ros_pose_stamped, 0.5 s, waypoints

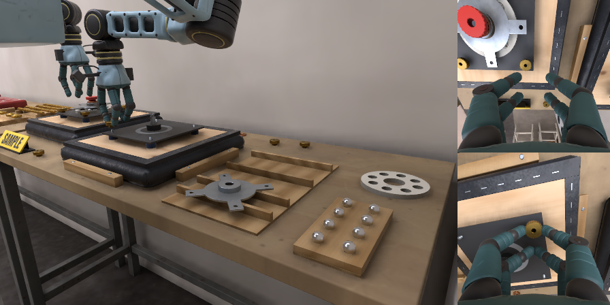R 299 44 97, 1 -1 -100, 17 98 0, 19, tips 18 -18 130, 19 18 131, -19 7 127, -19 -6 127. L 346 294 148, 0 0 -100, 0 -100 0, 36, tips 18 26 131, 19 -26 131, -19 -26 131, -19 26 131. Base. Camera -182 -669 255, 76 58 -30, 60 -80 -3
right_pose: {position: {x: 0.2992, y: 0.0442, z: 0.0973}, orientation: {x: 0.087, y: 0.996, z: -0.002, w: 0.003}}
right_gripper: {position: 0.0190}
right_thumb: {thumb_x: 0.0184, thumb_y: -0.0177, thumb_z: 0.1304}
right_index: {index_x: 0.0186, index_y: 0.0176, index_z: 0.1309}
right_middle: {middle_x: -0.0186, middle_y: 0.0066, middle_z: 0.1270}
right_ring: {ring_x: -0.0186, ring_y: -0.0059, ring_z: 0.1270}
left_pose: {position: {x: 0.3456, y: 0.2944, z: 0.1484}, orientation: {x: -1.000, y: 0.000, z: 0.002, w: 0.001}}
left_gripper: {position: 0.0356}
left_thumb: {thumb_x: 0.0185, thumb_y: 0.0258, thumb_z: 0.1312}
left_index: {index_x: 0.0186, index_y: -0.0260, index_z: 0.1312}
left_middle: {middle_x: -0.0186, middle_y: -0.0256, middle_z: 0.1311}
left_ring: {ring_x: -0.0186, ring_y: 0.0258, ring_z: 0.1311}
base: {forward: 0.0000, left: 0.0000, turn_left: 0.000}

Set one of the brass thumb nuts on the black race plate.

right_pose: {position: {x: 0.2992, y: 0.0439, z: 0.0920}, orientation: {x: 0.087, y: 0.996, z: -0.003, w: 0.003}}
right_gripper: {position: 0.0043}
right_thumb: {thumb_x: 0.0184, thumb_y: -0.0071, thumb_z: 0.1267}
right_index: {index_x: 0.0186, index_y: 0.0008, index_z: 0.1247}
right_middle: {middle_x: -0.0186, middle_y: 0.0020, middle_z: 0.1251}
right_ring: {ring_x: -0.0186, ring_y: -0.0018, ring_z: 0.1250}
left_pose: {position: {x: 0.3452, y: 0.2934, z: 0.1488}, orientation: {x: -1.000, y: 0.000, z: 0.001, w: 0.000}}
left_index: {index_x: 0.0186, index_y: -0.0266, index_z: 0.1313}
left_middle: {middle_x: -0.0186, middle_y: -0.0259, middle_z: 0.1314}
left_ring: {ring_x: -0.0186, ring_y: 0.0254, ring_z: 0.1305}
base: {forward: 0.0000, left: -0.0006, turn_left: 0.000}
